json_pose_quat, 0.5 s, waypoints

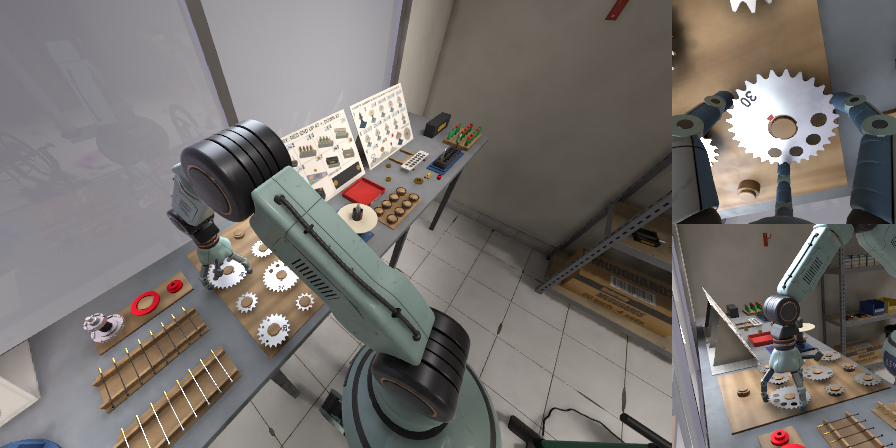R 538 69 20, 0 0 -100, 80 61 0, 119, tips 0 -69 147, 58 34 147, -58 33 147. Base. Camera 22 149 673, 42 -52 -74, -77 -63 0
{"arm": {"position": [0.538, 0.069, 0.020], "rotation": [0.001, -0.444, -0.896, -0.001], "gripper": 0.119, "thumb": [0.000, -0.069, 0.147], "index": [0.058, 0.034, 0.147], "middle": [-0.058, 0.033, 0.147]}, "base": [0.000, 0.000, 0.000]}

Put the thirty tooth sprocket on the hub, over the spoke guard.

{"arm": {"position": [0.538, 0.070, 0.025], "gripper": 0.105, "thumb": [0.000, -0.065, 0.148], "index": [0.051, 0.030, 0.148], "middle": [-0.051, 0.029, 0.148]}}
